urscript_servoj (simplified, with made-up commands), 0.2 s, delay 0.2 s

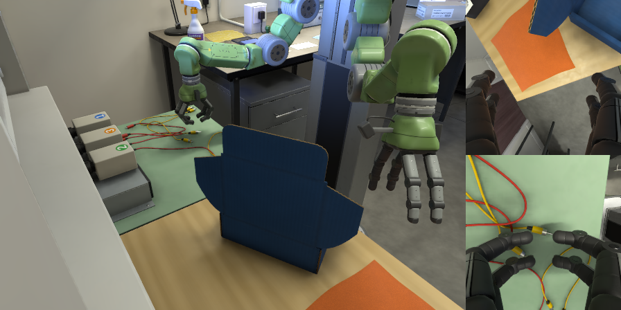R joints 9 -38 64 77 134 129 -50, 386 -244 53, 0 0 -100, -99 10 0, 23, tips 19 -20 131, 18 19 131, -18 19 130, -18 -19 131. L joints 50 -27 73 82 127 138 136, 350 519 219, 22 26 -94, -48 -81 -34, 126, tips 18 74 147, 18 -74 147, -18 -74 147, -18 74 147. Torso joints 712. Base. Camera 838 743 619, -44 -71 -55, -84 54 -2
right: servoj([0.1535, -0.6624, 1.1187, 1.3431, 2.3310, 2.2586, -0.8662])
right: rq_move(208)
right: set_thumb([0.019, -0.020, 0.131])
right: set_index([0.018, 0.019, 0.131])
right: set_middle([-0.018, 0.019, 0.130])
right: set_ring([-0.018, -0.019, 0.131])
left: servoj([0.8713, -0.4691, 1.2717, 1.4296, 2.2235, 2.4091, 2.3782])
left: rq_move(0)
left: set_thumb([0.018, 0.074, 0.147])
left: set_index([0.018, -0.074, 0.147])
left: set_middle([-0.018, -0.074, 0.147])
left: set_ring([-0.018, 0.074, 0.147])
set_torso([0.712])
set_base([0.000, 0.000, 0.0000])

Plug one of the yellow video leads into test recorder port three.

right: servoj([0.1630, -0.6509, 1.1286, 1.2485, 2.4031, 2.1431, -1.5419])
right: rq_move(209)
right: set_index([0.018, 0.020, 0.131])
left: servoj([0.8717, -0.4659, 1.2647, 1.4304, 2.2276, 2.4031, 2.3822])
set_torso([0.714])
set_base([0.000, 0.000, 0.0001])
